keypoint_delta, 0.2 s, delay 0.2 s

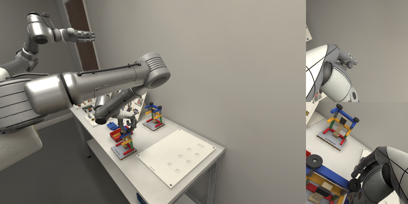R -191 516 767, 1 100 0, 82 0 58, 32, tips 15 26 134, 26 75 136, 6 73 135, -11 46 61. L -355 -10 953, 99 11 11, 12 -12 -99, 104, tips 9 10 133, 25 -112 135, 7 -113 135, -11 -113 131. Base. Camera 684, -4 42 91, 100 9 0

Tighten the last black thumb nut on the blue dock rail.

R503500499536499473459500527t499497500i500503500m500504500r500498509 L501500499 B500500500
